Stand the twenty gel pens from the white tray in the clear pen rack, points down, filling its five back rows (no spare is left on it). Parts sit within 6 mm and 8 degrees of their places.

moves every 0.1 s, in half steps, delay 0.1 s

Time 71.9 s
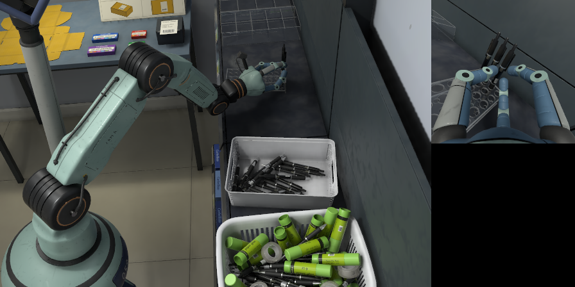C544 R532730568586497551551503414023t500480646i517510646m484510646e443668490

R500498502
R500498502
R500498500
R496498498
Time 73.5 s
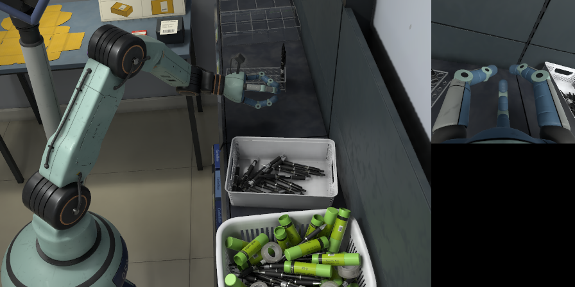C544 R523724525595525483474535410025t500479646i518510647m482510647e430649481

R499490399541570533500
R499490403545568533500
R501488403549568532500
R500488405549566532500
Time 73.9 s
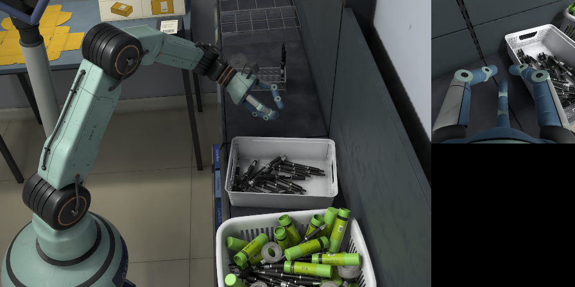C544 R521723503569556454428546448025t500479646i518510647m482510647e431644472

R500490405551564530500
R500490405553564528500
R501490403553564528500
R501490403555562526500
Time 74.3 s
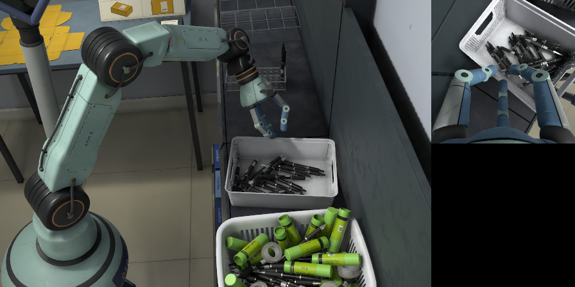C544 R520722483531585458407537506025t500479646i518510647m482510647e434641459

R499490405556560524500
R499490419550554520500
R499488434543544515500
R499492454531532510500
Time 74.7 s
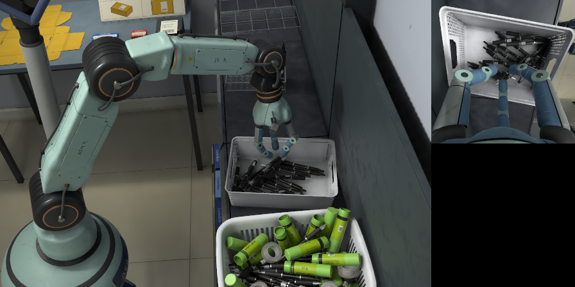C544 R519720465504599488417510554025t500479646i518510647m482510647e436639445

R501496472519520506500
R502498486508510503500
R500500496
R500500500500500500500
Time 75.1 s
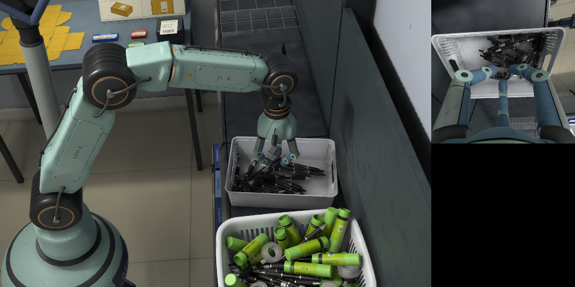C544 R519719460500600500424500565025t500479646i518510647m482510647e436638442

hold
R500500500
Rt500494501i505503500m495503500
R500506500502500502500t500482501i515509500m485509500
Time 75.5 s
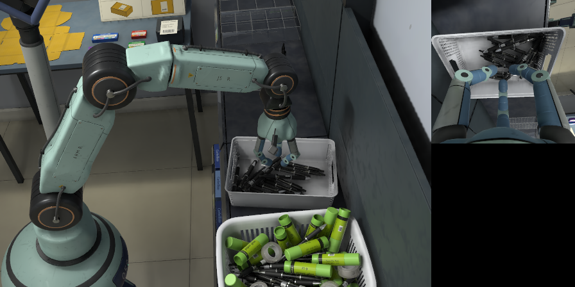C544 R519719460500600500424500565027t500479646i519511647m481511647e436638442

R502514498503500506500t500476500i520512500m480512500
R505526494507500511500
R507536493510500515500
R507540493514500518500
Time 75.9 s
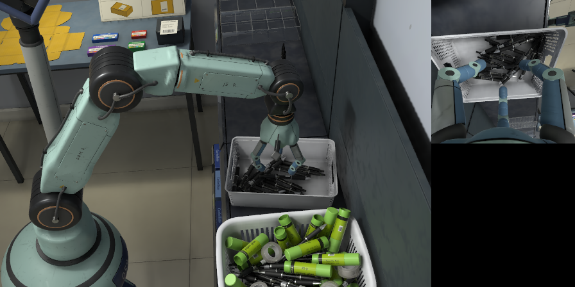C544 R519724459492600505424491565071t500455647i537522647m463522647e441642442

R507542493516500520500
R507542493516500518500
R507542493514502516500
R505540494513502513500
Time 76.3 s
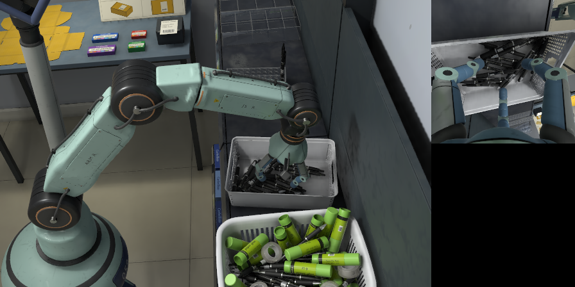C544 R520733458479596517427473563074t500455646i539523647m461522647e450649439

R504536496509500509500
R502530498
R500524498502500500500
R498520500
